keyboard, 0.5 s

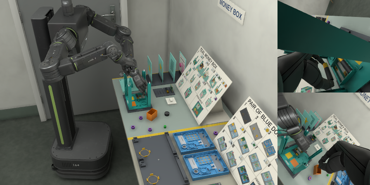R -70 833 1355, 0 100 0, 90 0 43, 0, tips 11 33 104, 16 41 105, 5 37 60, -8 34 53, -18 33 48. L 10 1037 1473, 45 89 5, -22 6 97, 31, tips 12 -8 104, 13 -65 105, 5 -38 53, -9 -36 47, -18 -35 43. Base. Camera 1092, -1 58 82, 100 2 0

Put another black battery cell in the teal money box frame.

L> a1 f3 w2 x15
